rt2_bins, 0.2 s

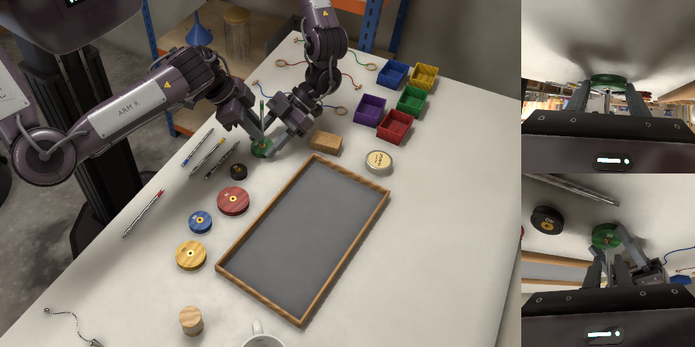R 417 128 864, 48 30 -82, -52 86 1, 20. L 423 133 819, -27 -75 -60, 94 -34 0, 54. Camera 846 -446 1571, -38 51 -77, 81 59 0

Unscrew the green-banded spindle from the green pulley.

0 128 130 128 129 127 41 209 128 128 128 128 128 128 152
